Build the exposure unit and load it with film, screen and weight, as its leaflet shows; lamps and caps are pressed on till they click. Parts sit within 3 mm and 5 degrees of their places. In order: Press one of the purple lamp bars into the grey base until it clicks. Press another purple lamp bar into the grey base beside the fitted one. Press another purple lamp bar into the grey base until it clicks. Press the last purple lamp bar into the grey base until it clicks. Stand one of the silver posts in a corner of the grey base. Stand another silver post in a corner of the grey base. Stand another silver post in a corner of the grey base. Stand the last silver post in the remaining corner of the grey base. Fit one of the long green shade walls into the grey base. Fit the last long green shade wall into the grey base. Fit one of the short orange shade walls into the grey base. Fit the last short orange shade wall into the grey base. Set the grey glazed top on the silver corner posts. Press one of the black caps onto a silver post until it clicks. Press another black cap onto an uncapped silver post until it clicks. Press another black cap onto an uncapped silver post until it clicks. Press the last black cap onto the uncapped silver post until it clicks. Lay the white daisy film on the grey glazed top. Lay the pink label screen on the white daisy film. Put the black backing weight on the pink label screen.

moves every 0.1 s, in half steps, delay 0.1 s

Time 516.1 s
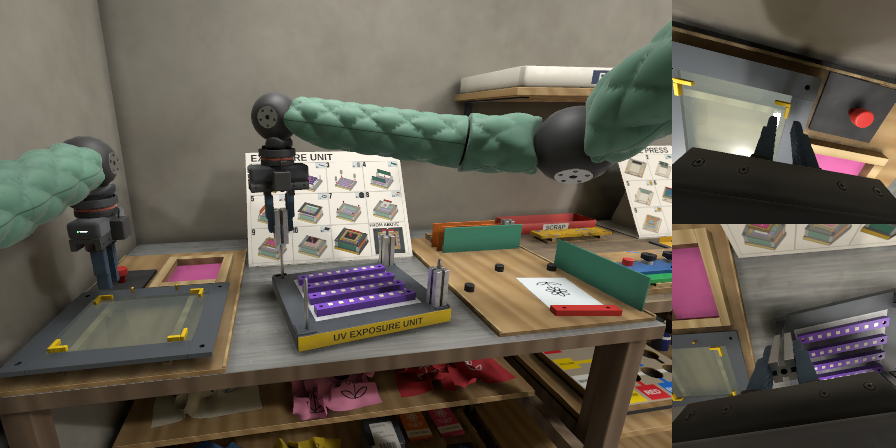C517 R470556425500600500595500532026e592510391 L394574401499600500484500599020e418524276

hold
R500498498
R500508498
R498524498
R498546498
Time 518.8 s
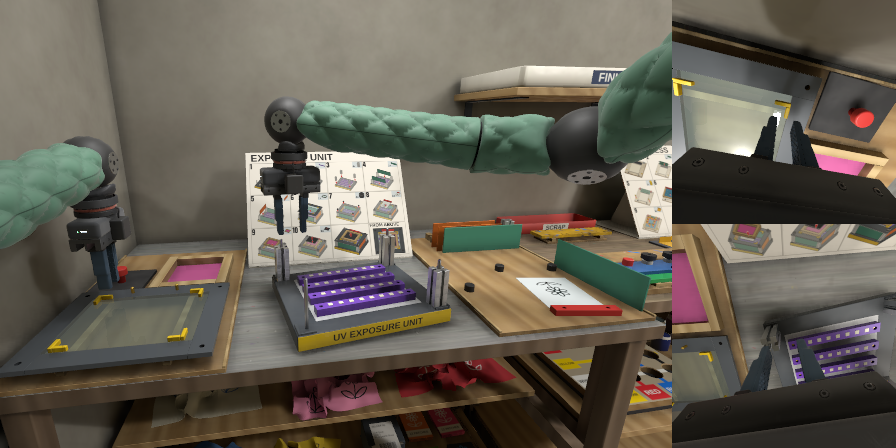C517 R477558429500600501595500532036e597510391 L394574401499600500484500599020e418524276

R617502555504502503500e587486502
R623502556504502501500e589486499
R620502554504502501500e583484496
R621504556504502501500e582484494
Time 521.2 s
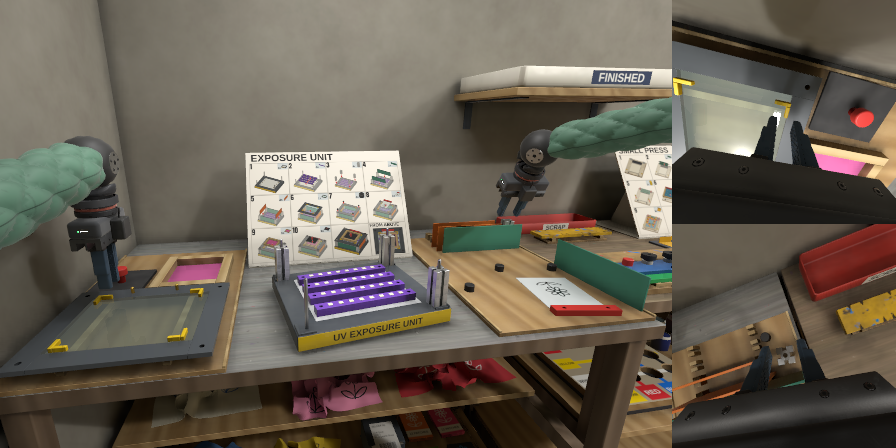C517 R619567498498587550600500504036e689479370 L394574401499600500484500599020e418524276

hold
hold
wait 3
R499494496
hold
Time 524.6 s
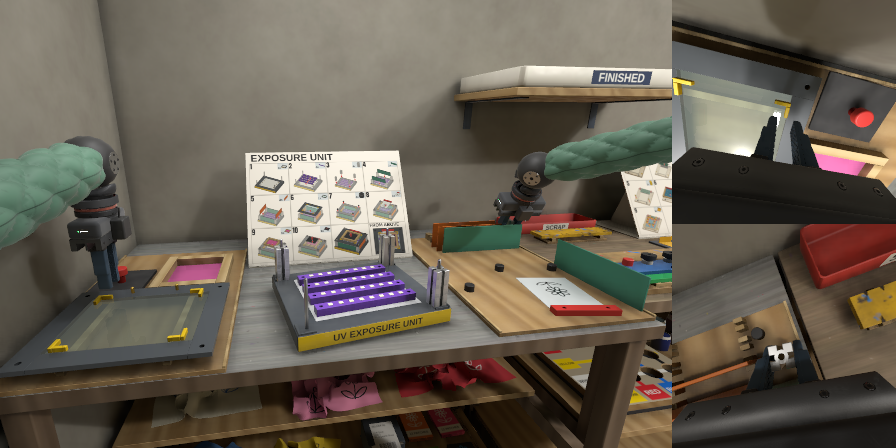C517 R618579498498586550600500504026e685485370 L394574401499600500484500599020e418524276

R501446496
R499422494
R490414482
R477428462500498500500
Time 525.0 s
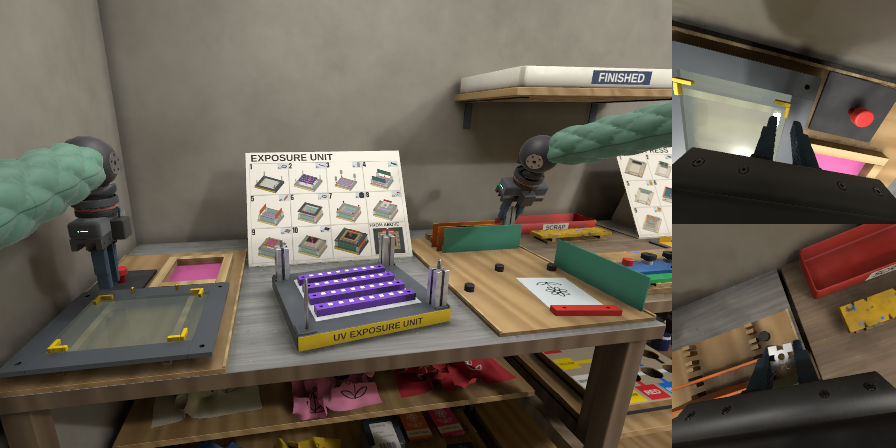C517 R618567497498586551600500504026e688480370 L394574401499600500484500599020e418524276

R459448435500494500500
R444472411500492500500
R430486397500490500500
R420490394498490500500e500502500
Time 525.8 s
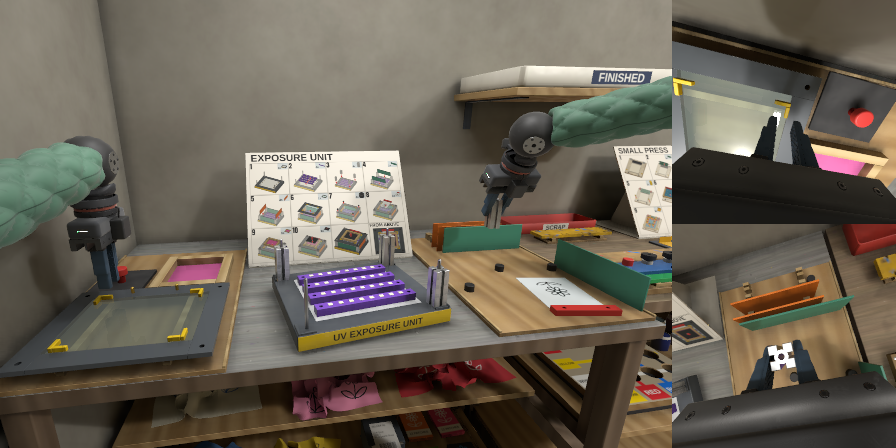C517 R586557458492586550599500516026e695473367 L394574401499600500484500599020e418524276

R394486420500492500500
R391486418500492500500
R388486419500490500500
R392486420500490500500
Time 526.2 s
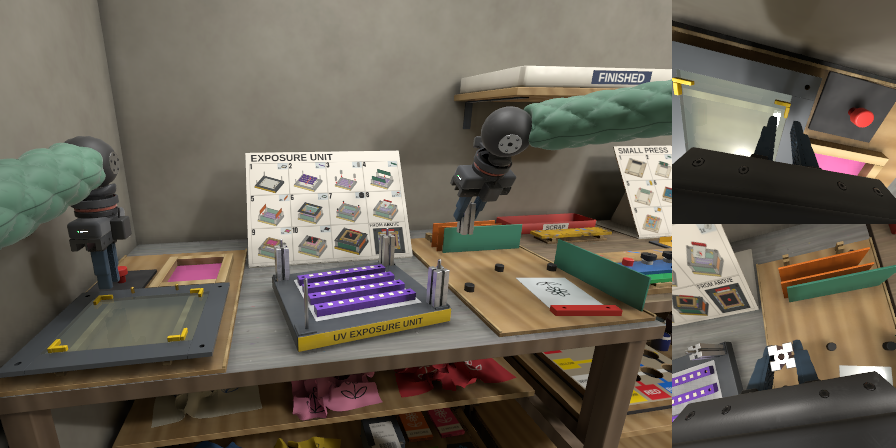C517 R567555444489586549598500521026e689481369 L394574401499600500484500599020e418524276

R391486418500492500500e430566526
R394486420500492500500
R392486420500492500500
R393490416500492500500
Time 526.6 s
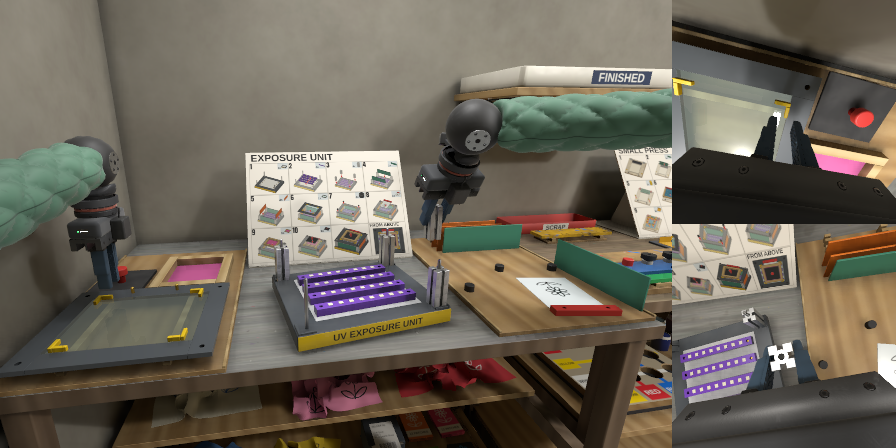C517 R540552425486587548596500529026e672498374 L394574401499600500484500599020e418524276

R397490418500494500500e408568519
R397490415500496502500e400564518
R399492417e395564515
R397492413500498500500e387566510
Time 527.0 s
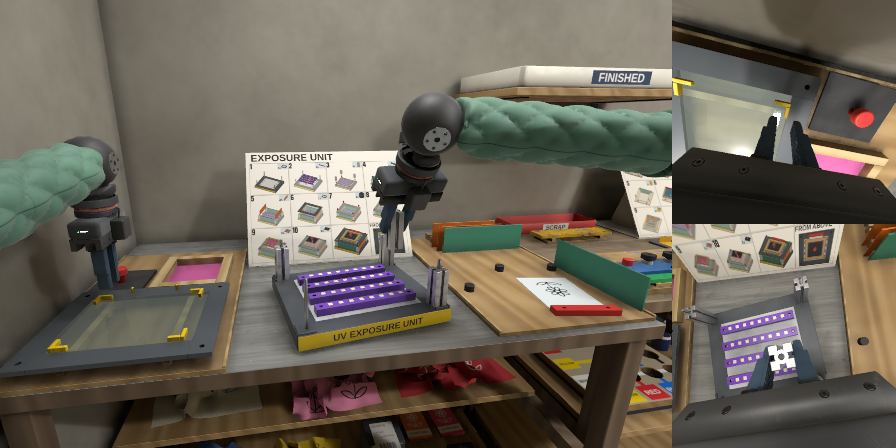C517 R521551409484586548595500531026e658508377 L394574401499600500484500599020e418524276

R399492415e384560506
R399494413e381556501
R403494415e381552497
R410494420e386544494
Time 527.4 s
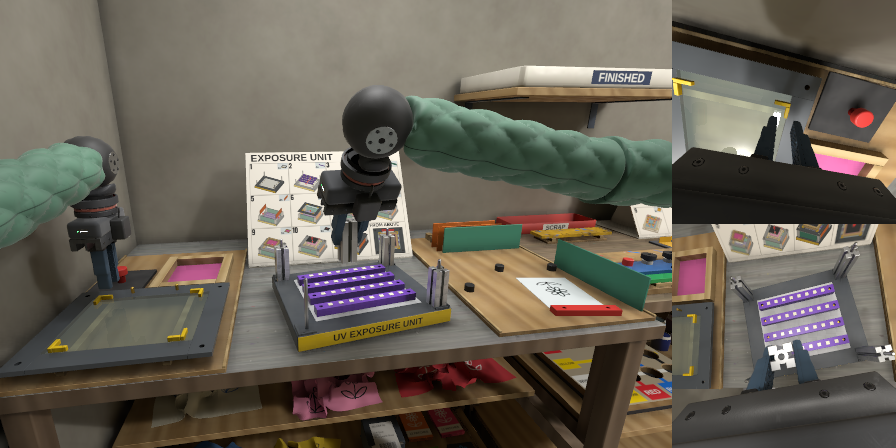C517 R496550389484586548595500532026e628524378 L394574401499600500484500599020e418524276

R427496435e406534493
R452500457
R477500478
R493498491
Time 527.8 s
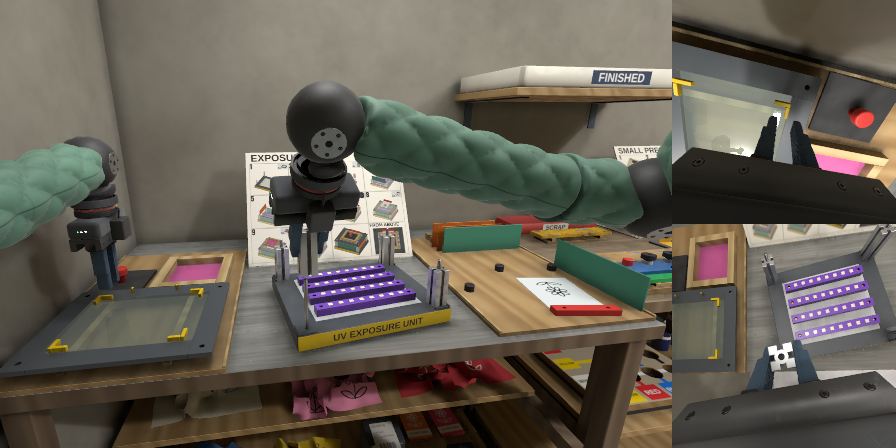C517 R485550380484586548595500532026e616528377 L394574401499600500484500599020e418524276

hold
hold
hold
hold
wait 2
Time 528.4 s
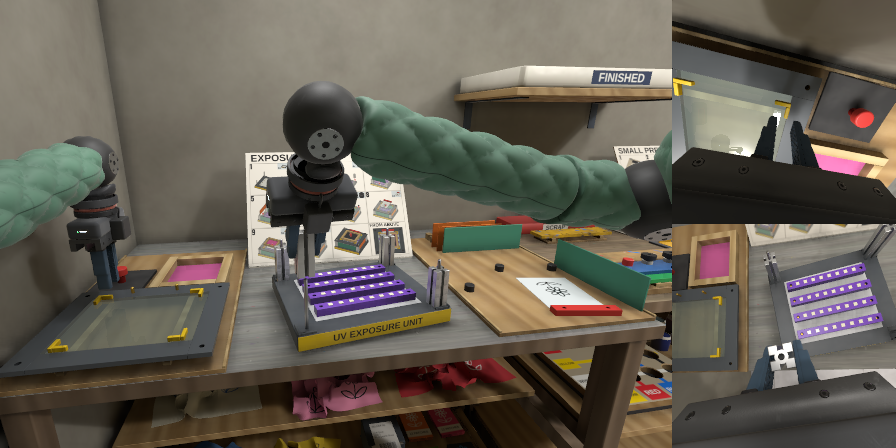C517 R485550379484587548595500532026e614529376 L394574401499600500484500599020e418524276

R502498498
hold
hold
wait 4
R500500498
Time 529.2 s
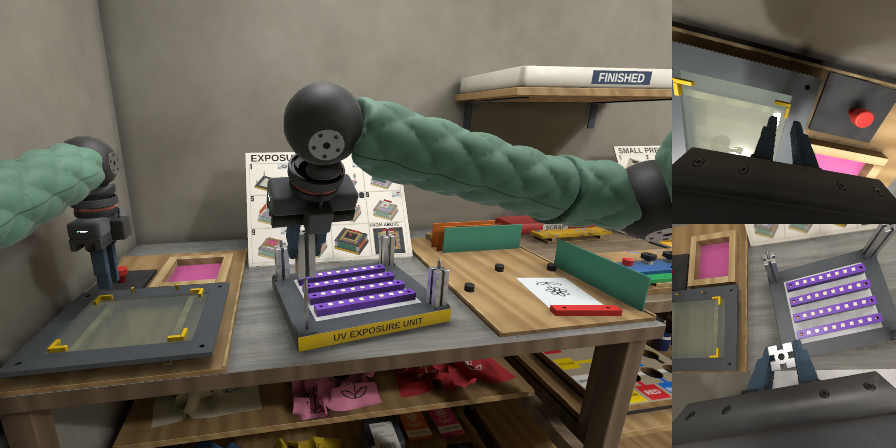C517 R485551380484587548595500532026e615529376 L394574401499600500484500599020e418524276

R500504500
R500512498
R500516498
R500510498
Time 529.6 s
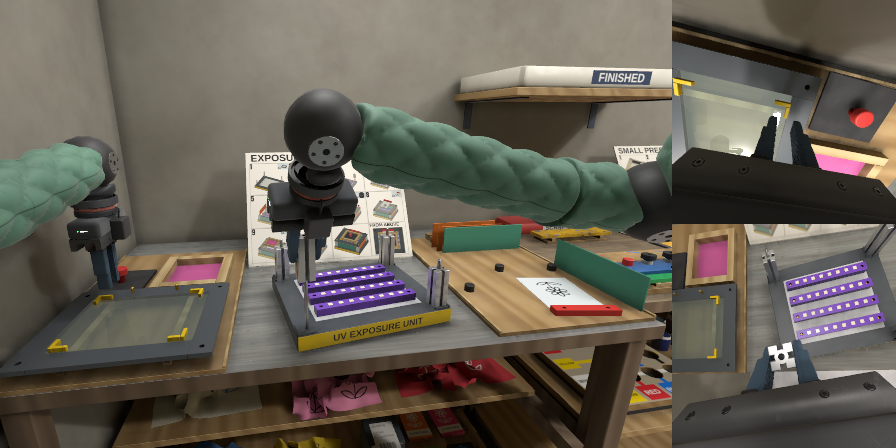C517 R485553380484587547595500532026e615529376 L394574401499600500484500599020e418524276

hold
hold
R501510496
R501528496
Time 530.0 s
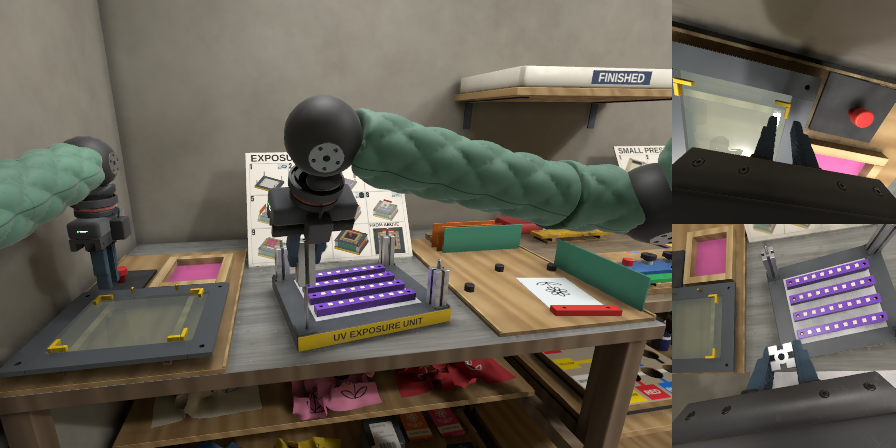C517 R485554380484587547595500532026e615530375 L394574401499600500484500599020e418524276

R501548496
R500560498e504512488
R500562498e504510488
R500556498e502512486
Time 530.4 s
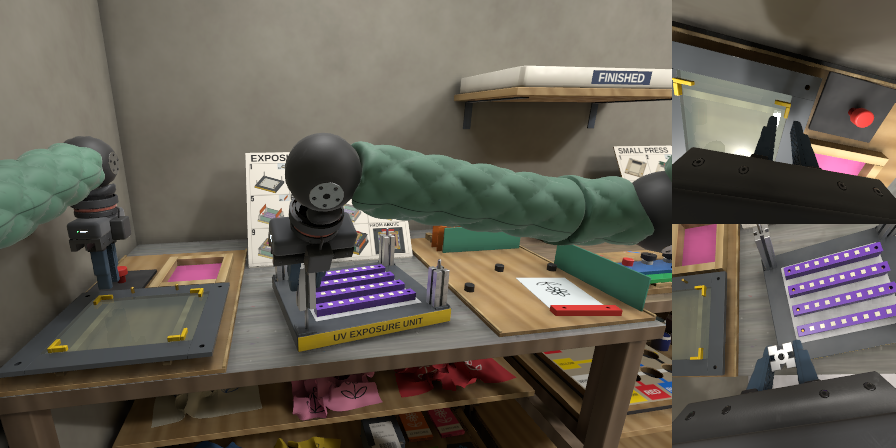C517 R485566380484586548595500532026e617532373 L394574401499600500484500599020e418524276

R501542496e499512490
R500526498
R500508498
hold
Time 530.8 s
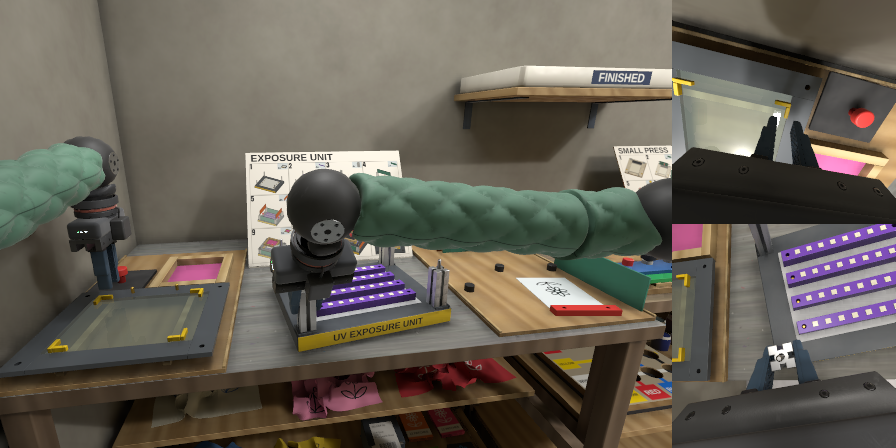C517 R485574380484586548595500532026e618535371 L394574401499600500484500599020e418524276

hold
R500500498500500500510
hold
hold
hold
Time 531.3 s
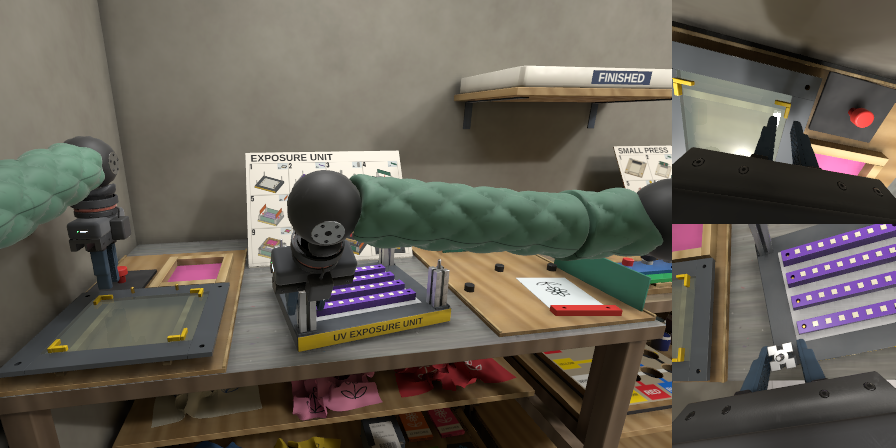C517 R485574380484586548595500532036e618535370 L394574401499600500484500599020e418524276

R501494496
R501480496
R500462498
R500430498
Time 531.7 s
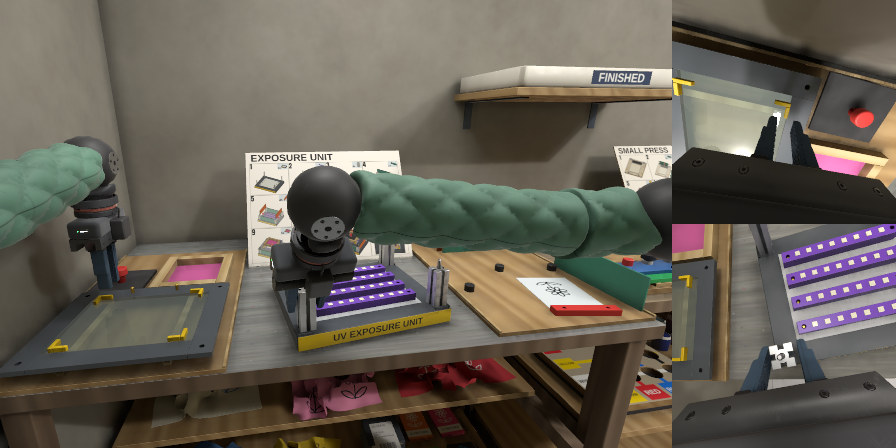C517 R485570379484586548595500532036e618534371 L394574401499600500484500599020e418524276

R502404498e480474525
R508394501e486468530
R520404503498500498482e496468528
R545432509496500497500e525472520
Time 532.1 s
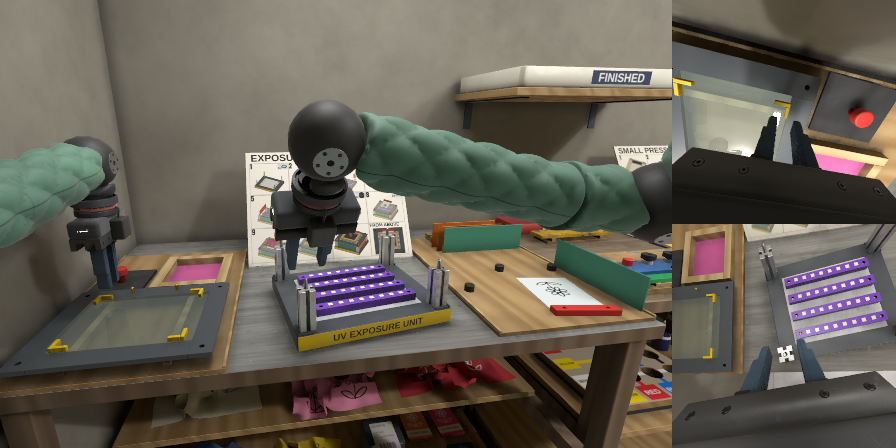C517 R486552380484586548595500532036e617530375 L394574401499600500484500599020e418524276

R574464517492502497500e561474511
R604490523490504497500e595472501
R618506525488504496500e614466494
R623512528488504496500e623458487
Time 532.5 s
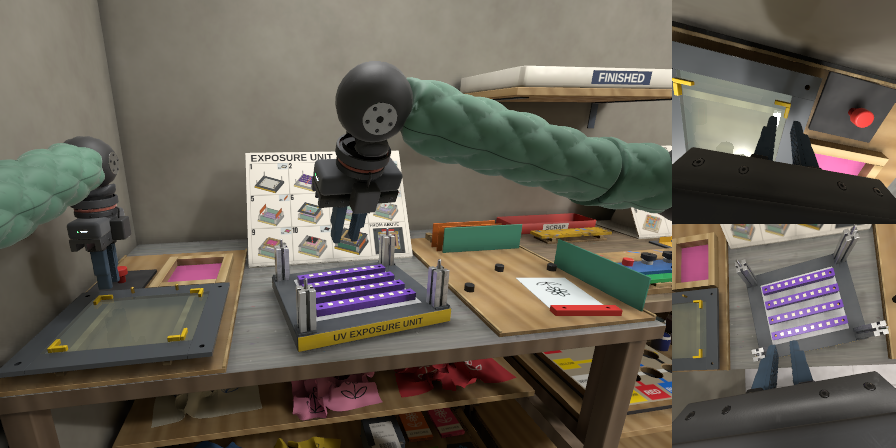C517 R504546384486589543595500531018e630523378 L394574401499600500484500599020e418524276

R625514530488504496500e626448484
R623514528488504496500e622440483
R622514526488504496500e616434480
R624512526488504496500e612424478
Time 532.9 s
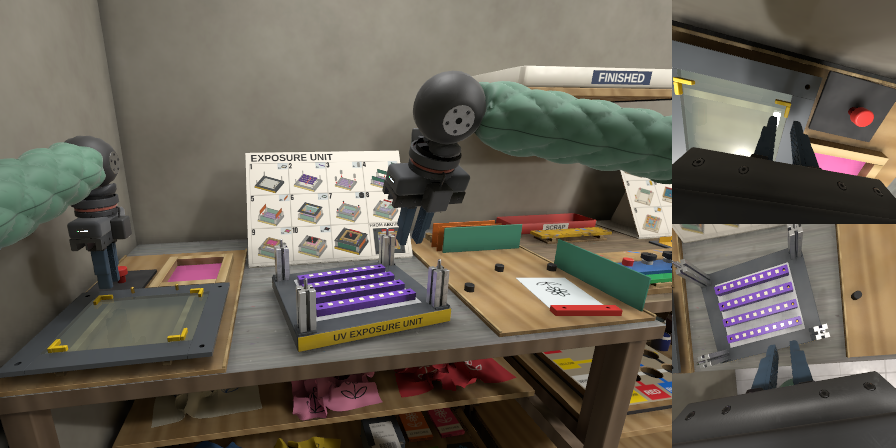C517 R531550391490593535596500528018e658512374 L394574401499600500484500599020e418524276

R621510528488504496500e605418475
R623512528488504496500e599408474
R624512526488504496500
R623512528488504496500
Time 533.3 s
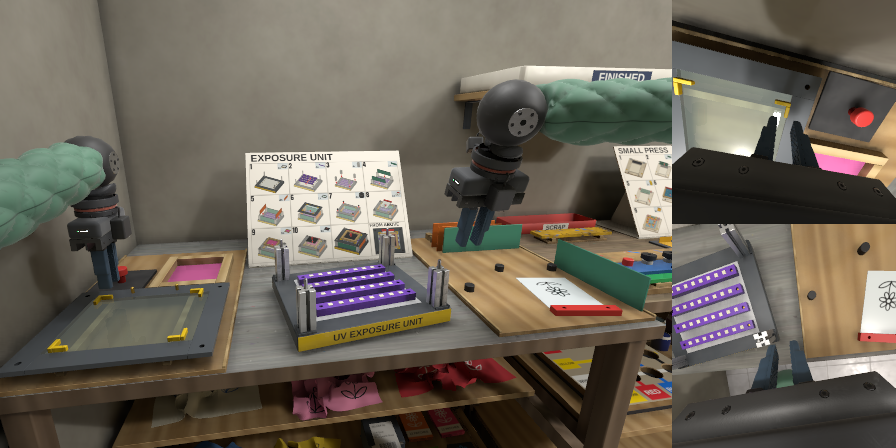C517 R561553398493596526597500525018e689487366 L394574401499600500484500599020e418524276

R621512528488504496500
R620510525488504496500
R622510526488504496500
R625510528486504496500
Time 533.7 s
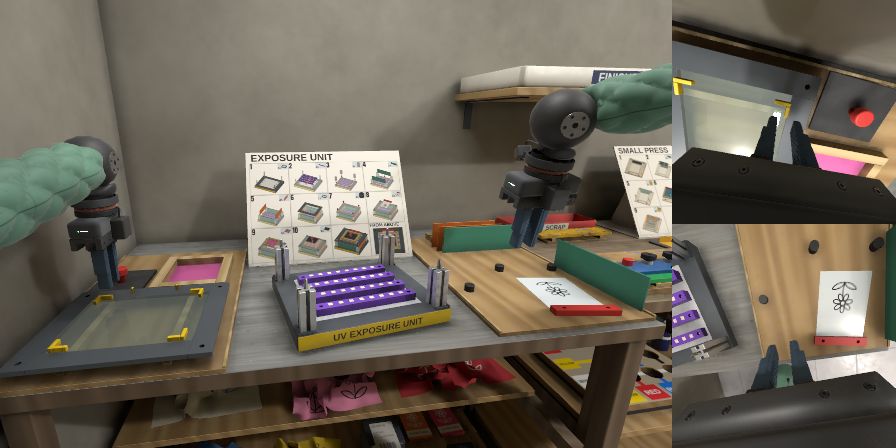C517 R587556404496598517598500522018e704461360 L394574401499600500484500599020e418524277

R624510526486504498500
R624510526488504498500
R624510526488504496500
R620510525488504496500
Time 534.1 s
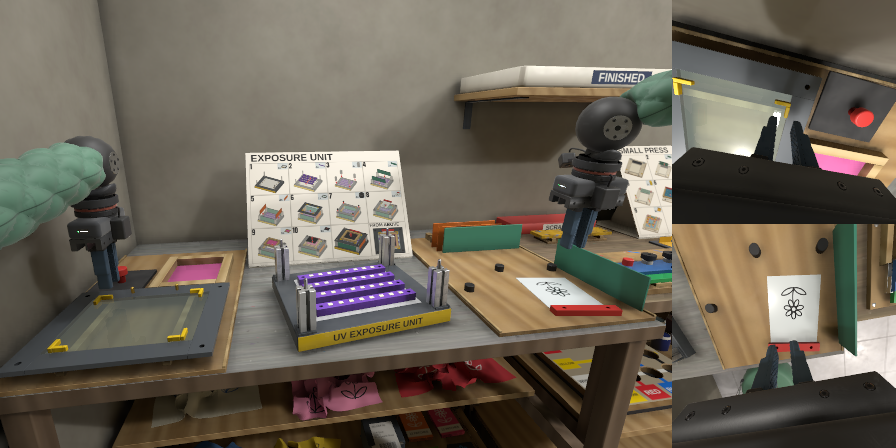C517 R614559410498600508598500519018e710437355 L394574401499600500484500599020e418524277

R618512525488504496500
R598516522490504499500
R571522514494502499500
R540528506
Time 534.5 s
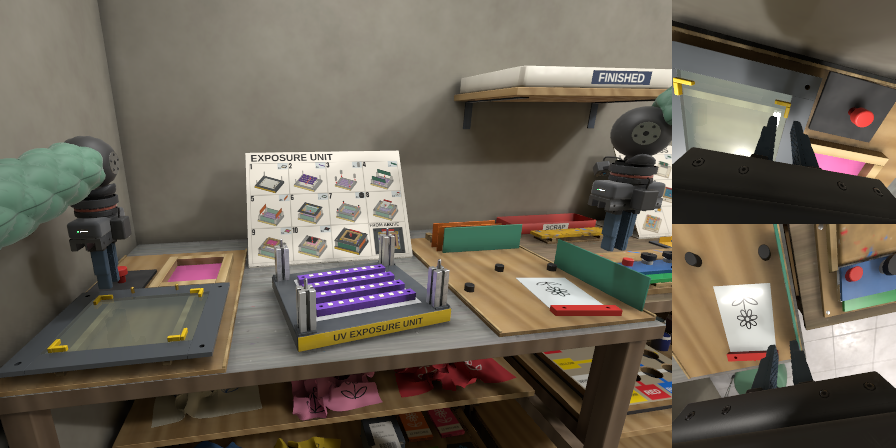C517 R635564415499600501599501517018e711427353 L394574401499600500484500599020e418524277

R516530500498500498500
R502518498
hold
hold
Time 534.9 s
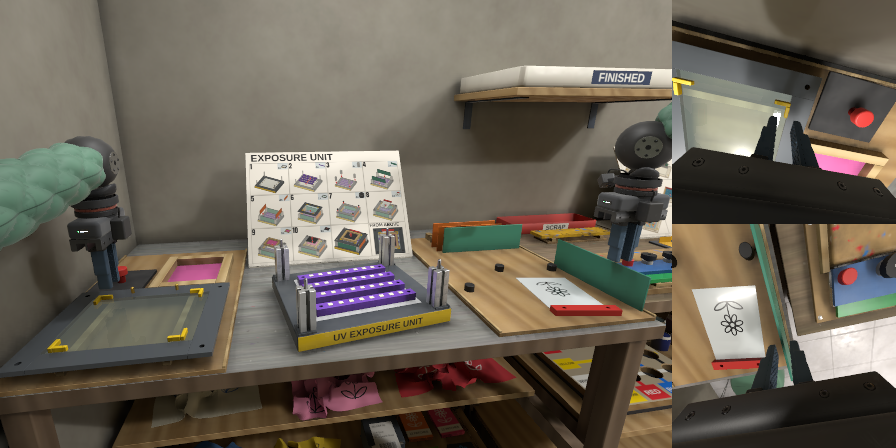C517 R637568416500600500599500517018e711430353 L394574402499600500484500599020e418524277

R501496496
hold
hold
hold
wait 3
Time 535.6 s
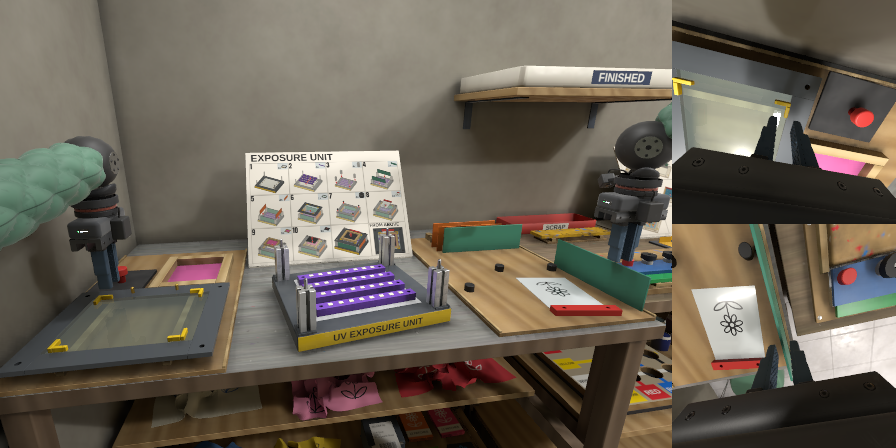C517 R637568416500600500599500517018e711430353 L394574401499600500484500599020e418524277

hold
hold
R499496496
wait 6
R499508496502502500500
R499522494
R499542494
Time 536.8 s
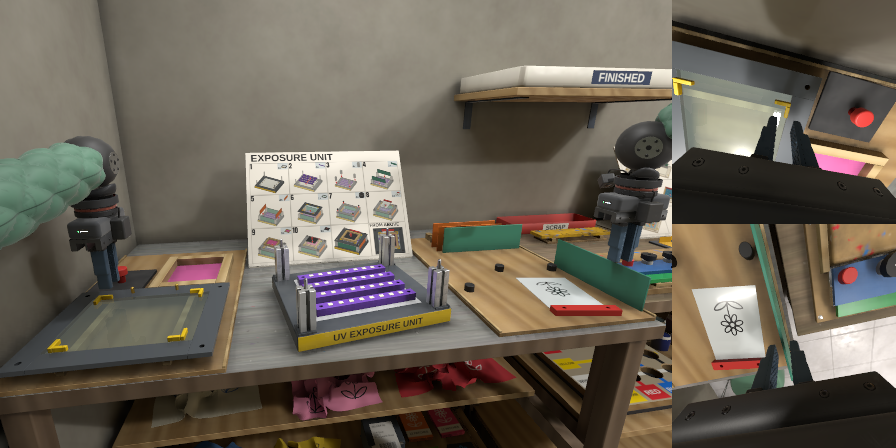C517 R637570415500600500599500516018e710432354 L394574401499600500484500599020e418524277

R498552498
R499548496
R500530498
R499512496
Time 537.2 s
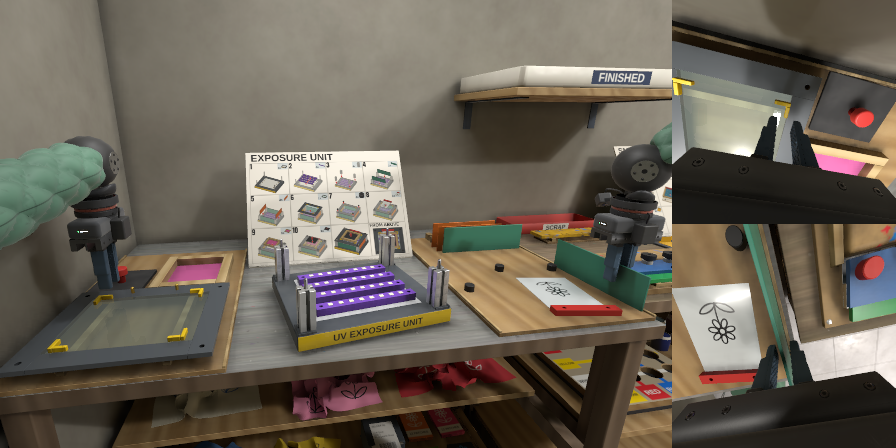C517 R637580415500600500599500516018e710439355 L394574401499600500484500599020e418524277

hold
hold
hold
hold
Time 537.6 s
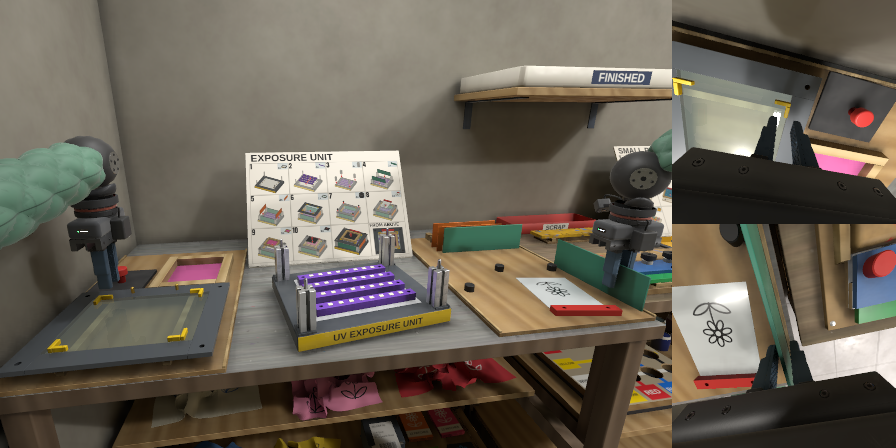C517 R636581415500600500599500516018e710441355 L394574401499600500484500599020e418524276

hold
hold
R500496498500500500482
hold
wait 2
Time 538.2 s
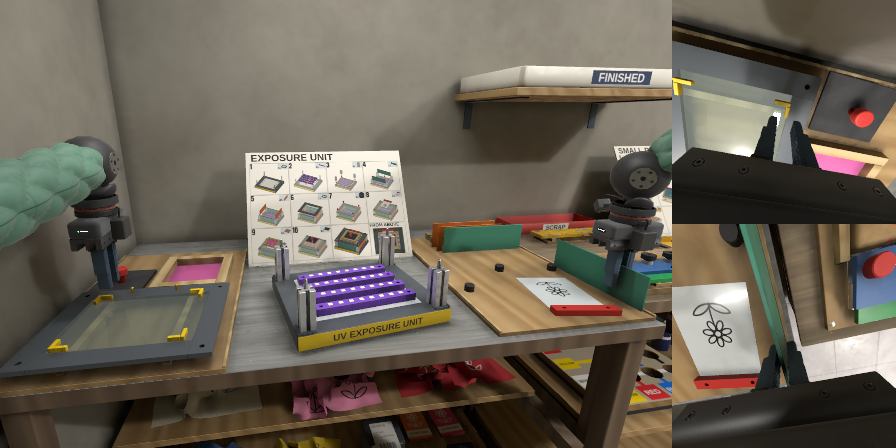C517 R636582415500600500599500516003e710441355 L394574401499600500484500599020e418524277

R500488498
R498472498
R487454494500496500500
R469438490500486500500
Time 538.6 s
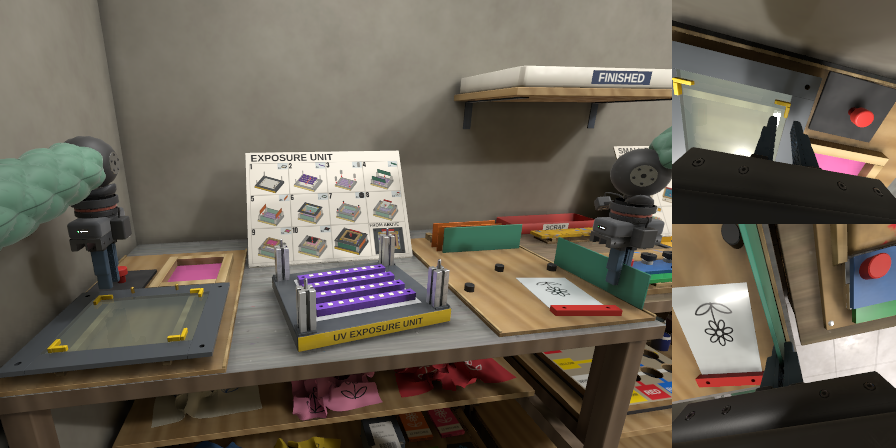C517 R636578415500600500599500516003e710438354 L394574401499600500484500599020e418524276

R439438485502474500500
R410452479502460500500
R387464474500448500500
R379468472500444500500
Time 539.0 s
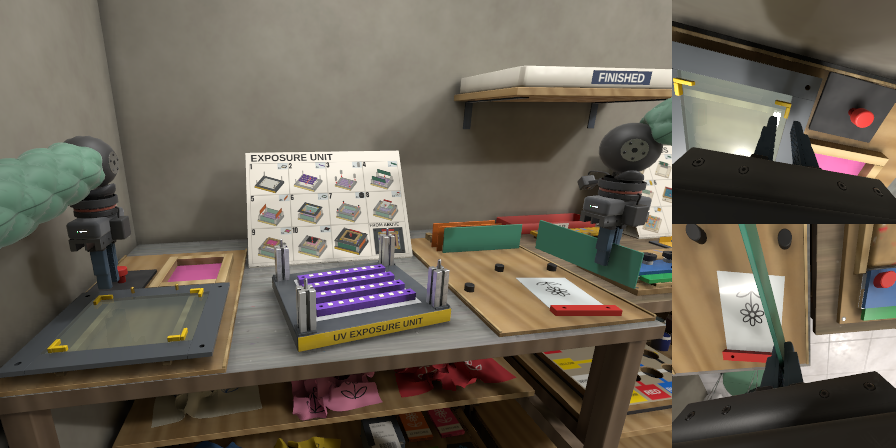C517 R624568412500600501594500534003e710438355 L394574401499600500484500599020e418524276

R379468472502446500500
R381470471502448500500
R377468470500446502500e453610534
R377468472500444502500
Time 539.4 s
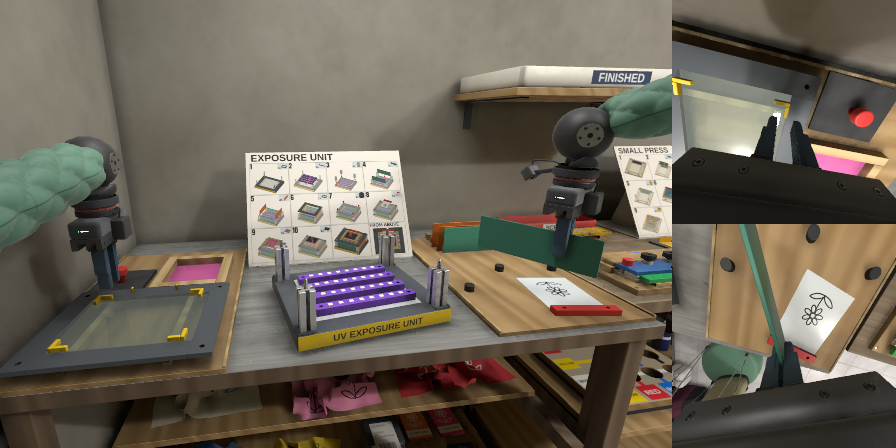C517 R595561406499600501569500572003e703463361 L394574402499600500484500599020e418524277

R379468472502446500500
R379470471502446500500
R377468470500446502500
R379468472500446502500
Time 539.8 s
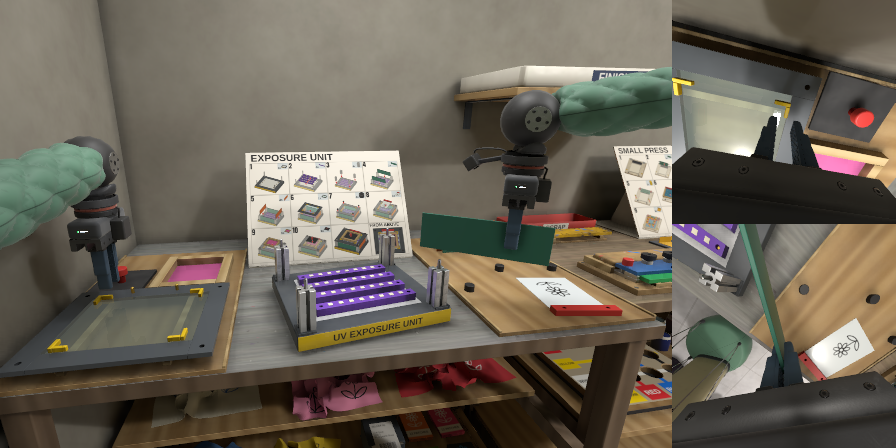C517 R568555401499600501534500594003e688484369 L394574401499600500484500599020e418524276

R381470473500446500500
R379468470502446500500
R385472471502448502500
R395480475500450502500
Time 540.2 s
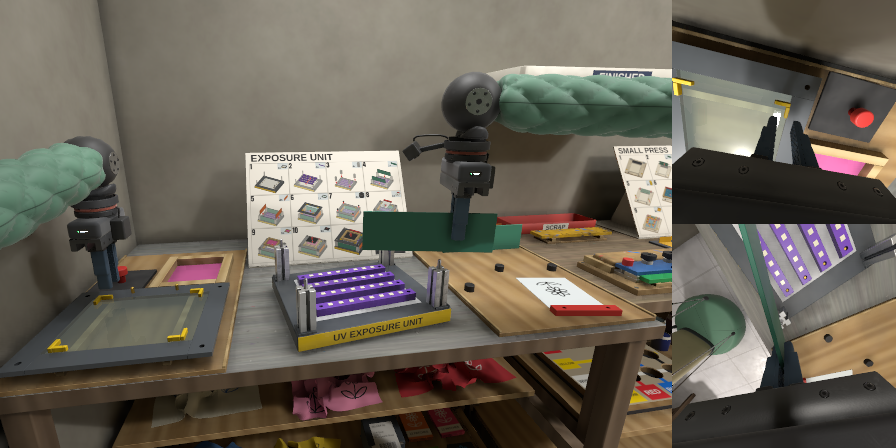C517 R546550396499600500499500600003e671496376 L394574401499600500484500599020e418524276

R416500478500458502500
R444522484500474502500
R469536490500490502500
R487538494
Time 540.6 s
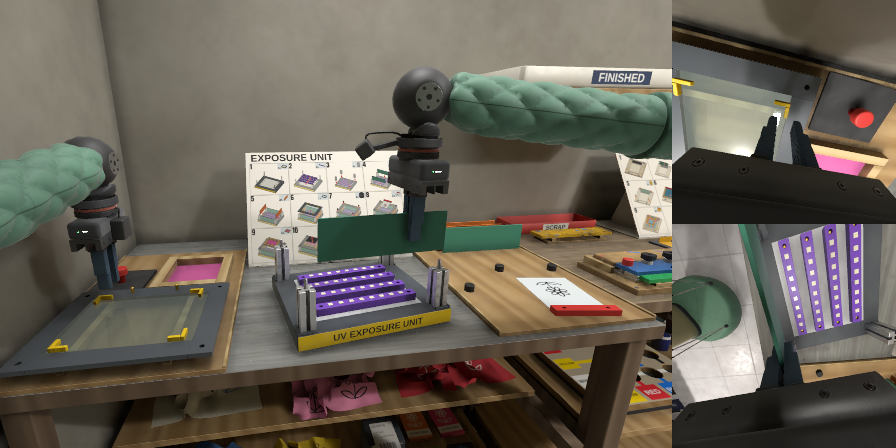C517 R528550392498600499469500595003e654504381 L394574401499600500484500599020e418524276

R498526498502500500500
R500512498
hold
hold
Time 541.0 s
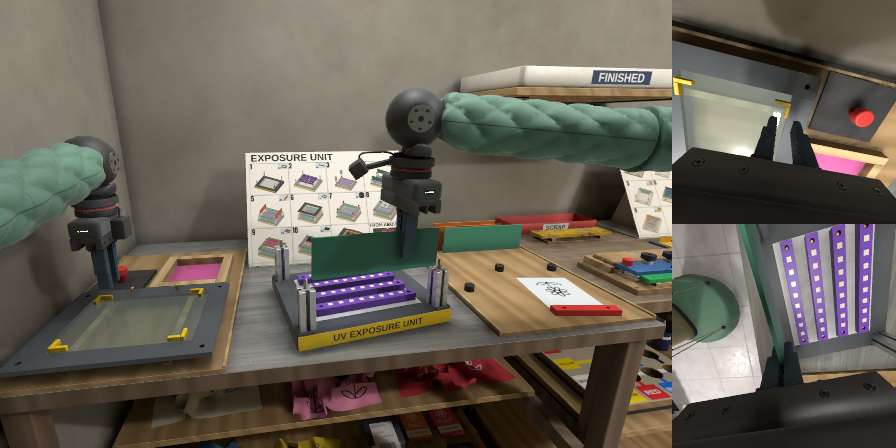C517 R526557391498600500468500595003e653507381 L394574401499600500484500599020e418524276

hold
hold
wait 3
R499498496
R499502496
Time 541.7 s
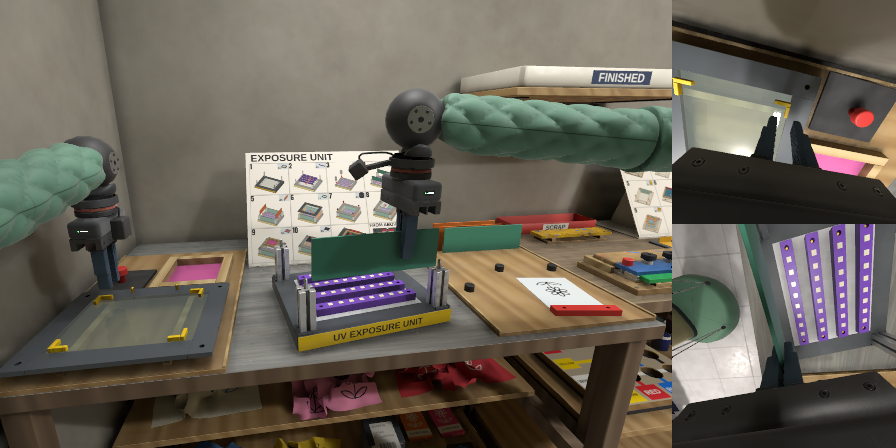C517 R526557391498600500468500595003e653507380 L394574401499600500484500599020e418524276

R501506496
R500504498
R500502498
R498502498
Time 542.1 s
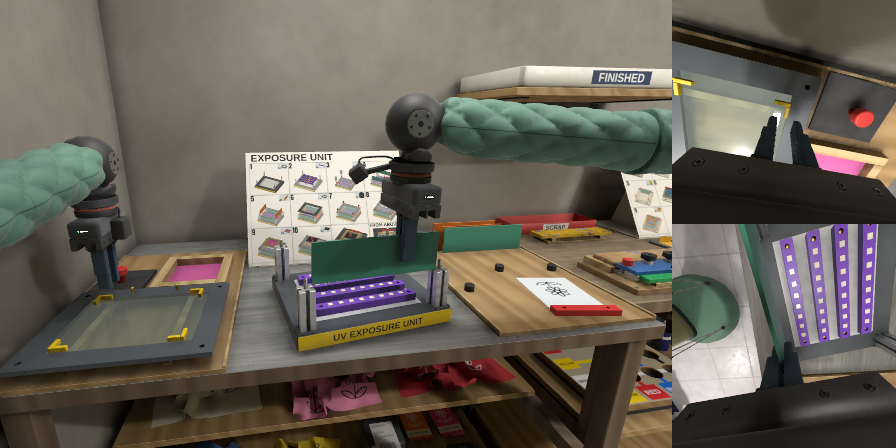C517 R526558391498600499468500595003e653507380 L394574401499600500484500599020e418524276

R501504496
R501504496
hold
hold
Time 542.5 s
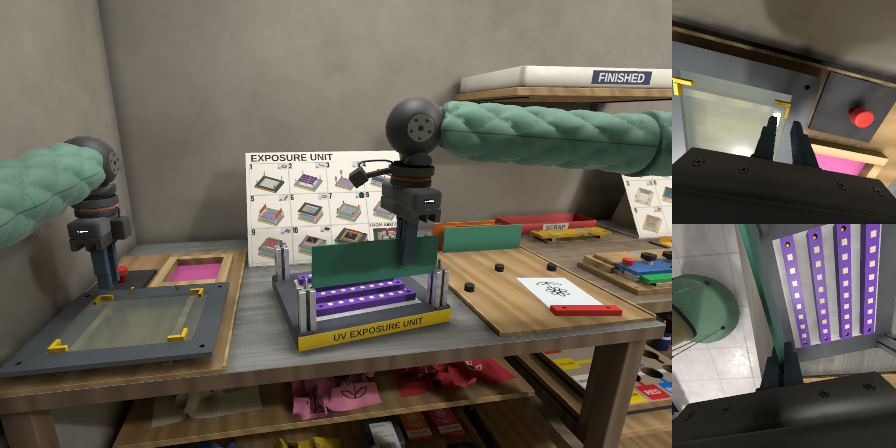C517 R526560391498600499468500595003e653508380 L394574401499600500484500599020e418524276

hold
R498508498500500498500
R498522498501500496500
R498538498
R500548498
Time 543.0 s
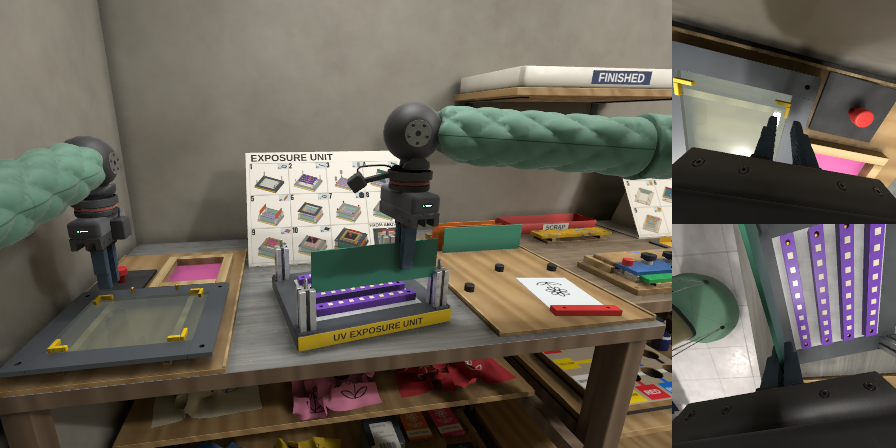C517 R526564391499600500468500595003e652510379 L394574401499600500484500599020e418524276

R500548498
R500542498
R499530496
R499518496
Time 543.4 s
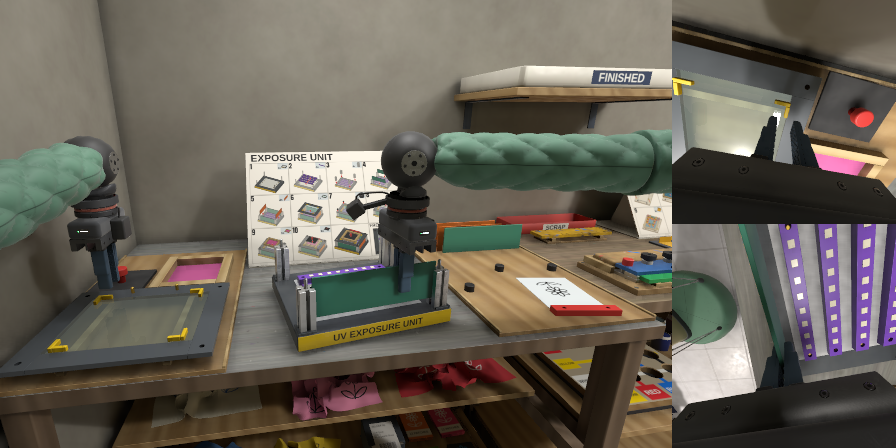C517 R526573391500600500468500595003e652512377 L394574401499600500484500599020e418524276

R500506498
R500500498
hold
hold
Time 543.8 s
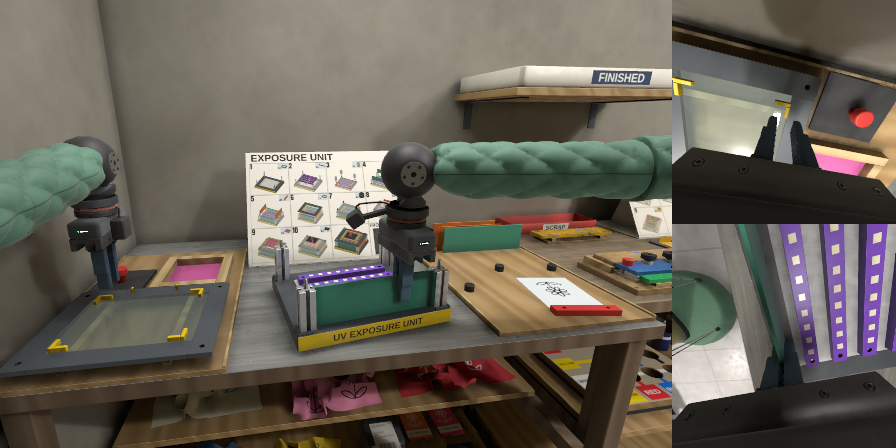C517 R526576391500600500468500595003e651513377 L394574401499600500484500599020e418524276

R499496496500500498511
hold
hold
R500498498
R500488498
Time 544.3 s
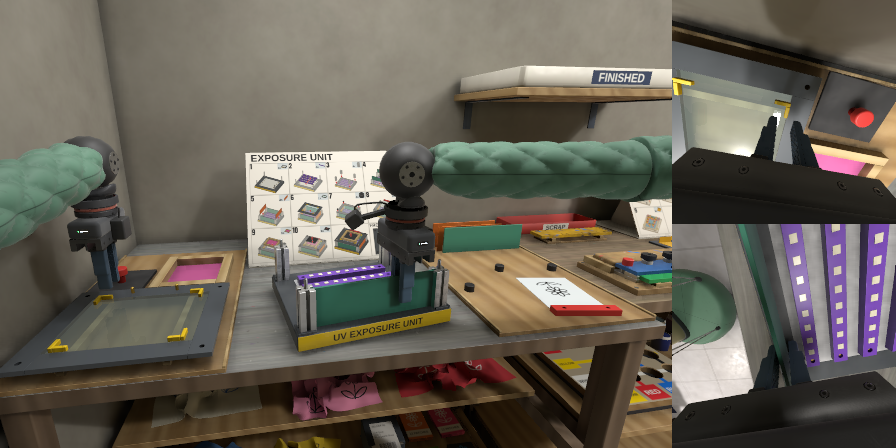C517 R526576391500600500468500595014e651514377 L394574401499600500484500599020e418524276

R500470498
R500444498
R500416498
R509412505500500500504
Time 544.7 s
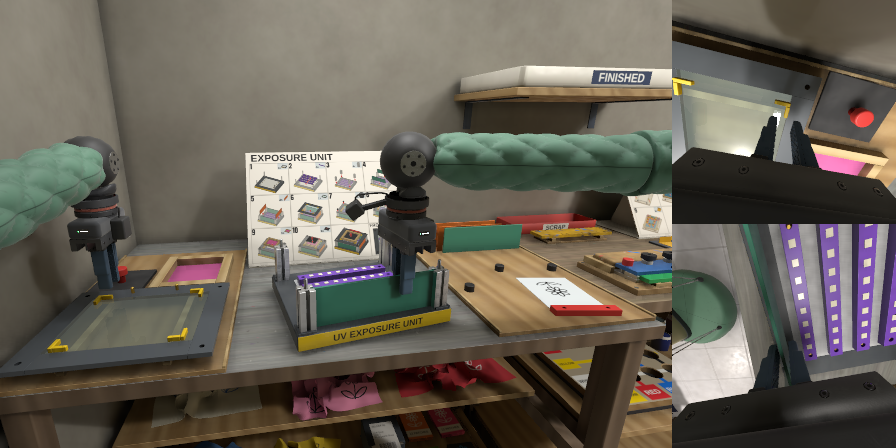C517 R526568391500600500468500595014e651510379 L394574401499600500484500599020e418524276

R526430518
R549462535
R579488556e561452497
R597504570
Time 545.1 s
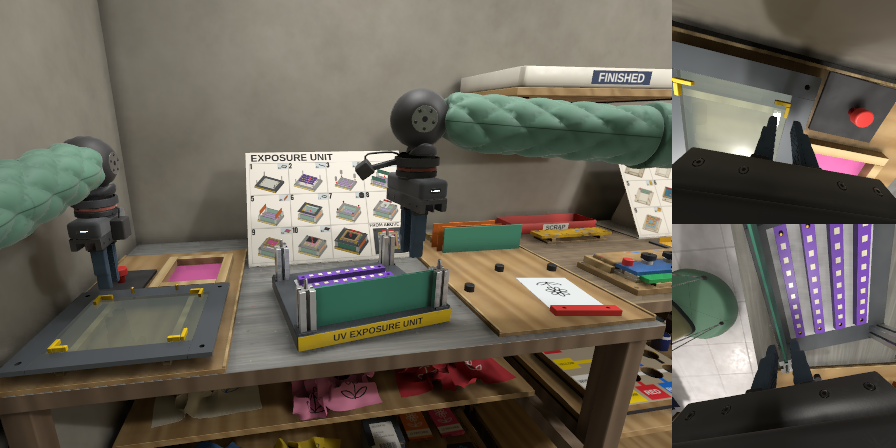C517 R531556396500600500468500595018e657504380 L394574401499600500484500599020e418524276

R606508576
R606508576
R610508578
R608508578
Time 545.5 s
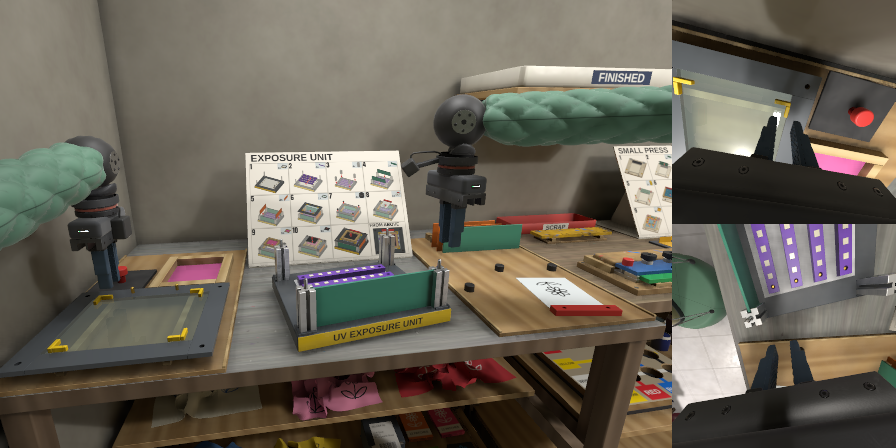C517 R553558412500600500468500595018e674491376 L394574401499600500484500599020e418524276

R606508576
R610510575
R611512571502502500500
R611516569502506500500
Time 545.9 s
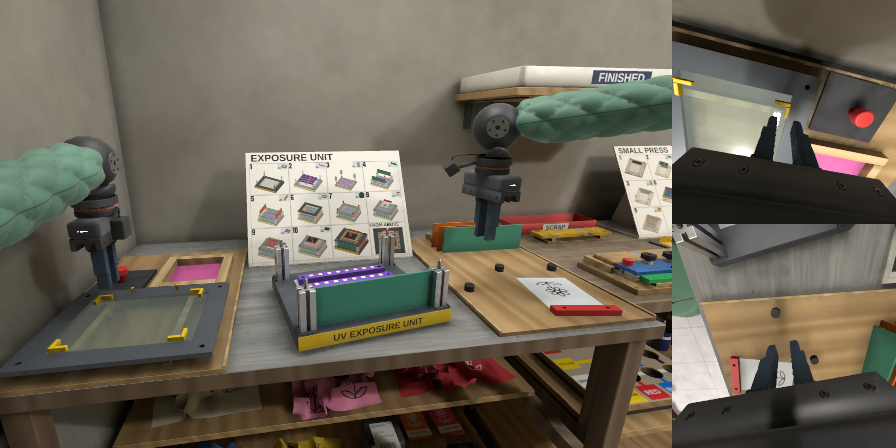C517 R580561431500600499468501595018e690477370 L394574401499600500484500599020e418524276

R614518565500508500500
R614518563500510500500
R614520561502512498500
R613522559502512498500
